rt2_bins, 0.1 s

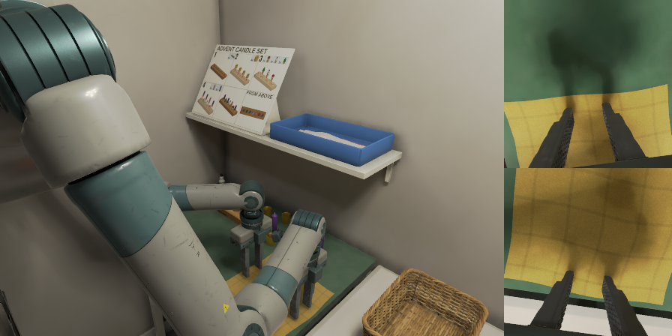R 506 -284 21, 0 0 -100, 100 0 0, 43. L 512 -84 21, 0 0 -100, 100 1 0, 43. Base. Camera -4 -648 705, 62 67 -41, 74 -68 0

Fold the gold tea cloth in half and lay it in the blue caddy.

0 128 128 126 128 128 128 169 127 128 127 128 128 128 169 128 128 128
